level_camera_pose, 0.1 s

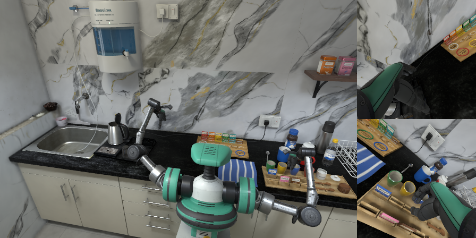R 715 888 1079, 0 100 2, 21 -2 98, 15, tips 15 32 124, 24 62 126, 7 62 125, -10 40 66, -22 39 60. L -123 702 1338, 0 100 0, -20 0 -98, 96, tips 15 12 123, 21 -106 124, 4 -106 125, -13 -107 122, -28 -104 102. Base. Camera 1010, 0 45 89, 100 1 0
R679722520500600502521498598015t500500500i500500500m500500500r500500500l500500500 L469676585500600500480500402096t500500500i500500500m500500500r500500500l500500500 B500500500

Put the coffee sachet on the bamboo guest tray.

R682723509500600500521500598015t500501500 L469676584
